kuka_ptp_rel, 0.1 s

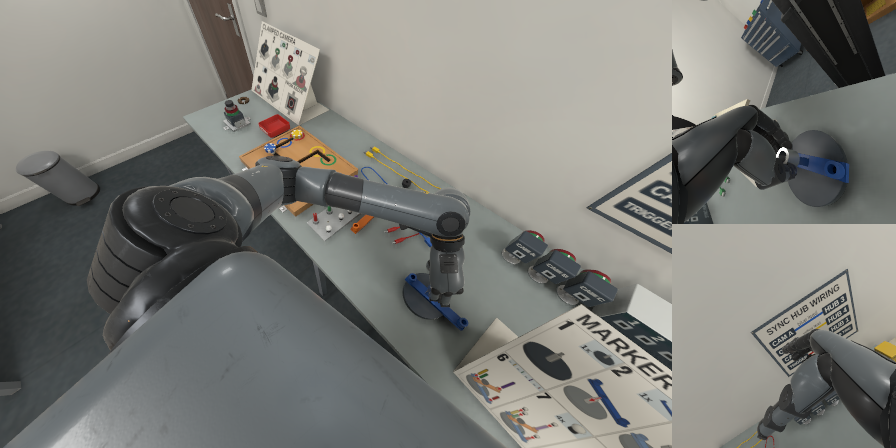R joints 6 68 38 127 -108 78 -83, 493 -276 500, 59 67 -45, 70 -70 -12, 96, tips 17 -13 122, 29 106 123, 6 107 125, -18 107 121. L joints 46 36 -61 112 90 -74 -78, 387 -52 80, 12 -18 -98, 83 55 0, 19, tips 16 -27 123, 25 -63 125, 6 -62 124, -14 -43 56. Torso joints 745. Base. Head 37 57. Camera 105 42 636, 43 33 -84, 61 -79 0

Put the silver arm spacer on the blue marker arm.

L: PTP_REL {A1 -0.18, A2 -0.11, A3 -0.21, A4 -0.33, A5 -0.19, A6 0.18, A7 -0.33}
L: GRIP(4.3)
